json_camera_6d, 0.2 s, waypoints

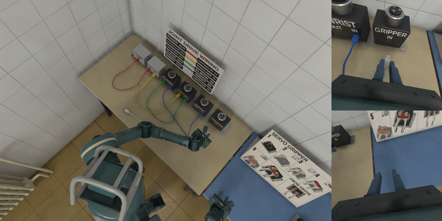R 315 462 1261, 46 -22 86, 72 65 -22, 30. L 253 144 1448, 47 -19 86, 69 69 -22, 15. Base. Camera 2262, 3 -35 -93
{"right": {"position": [0.315, 0.462, 1.261], "rotation": [0.513, -0.727, -0.457, 0.724, 0.652, -0.224], "gripper": 0.030}, "left": {"position": [0.253, 0.144, 1.448], "rotation": [0.551, -0.698, -0.457, 0.691, 0.689, -0.219], "gripper": 0.015}, "base": [0.000, 0.000, 0.000]}

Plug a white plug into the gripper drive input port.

{"right": {"position": [0.314, 0.461, 1.261], "rotation": [0.512, -0.727, -0.458, 0.725, 0.652, -0.224], "gripper": 0.030}, "left": {"position": [0.281, 0.122, 1.470], "rotation": [0.524, -0.720, -0.455, 0.726, 0.657, -0.205], "gripper": 0.000}, "base": [0.000, 0.000, 0.000]}
